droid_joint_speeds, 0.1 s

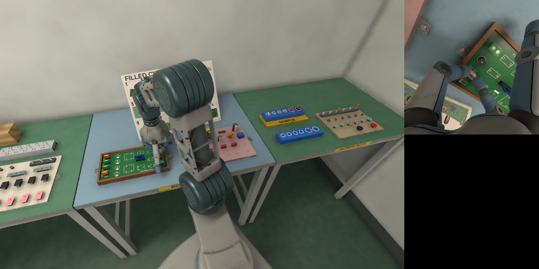R joints 20 -21 10 121 1 48 -62, 544 -60 805, 3 -2 -100, 48 88 0, 12, tips 0 -16 158, 114 0 147, 0 15 158, -108 0 151. Torso joints 462. Base. Head -37 45. Camera 5 115 1436, 56 -42 -71, -60 -80 0

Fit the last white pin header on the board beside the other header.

[0.01, 0.00, 0.02, 0.02, 0.00, -0.04, -0.01, 1.00, 0.000, 0.000, 0.000, 0.000, 0.000, 0.000, 0.000, 0.000, 0.000, 0.000, 0.000, 0.000, 0.000, 0.000, 0.000, 0.00, 0.00, 0.00]
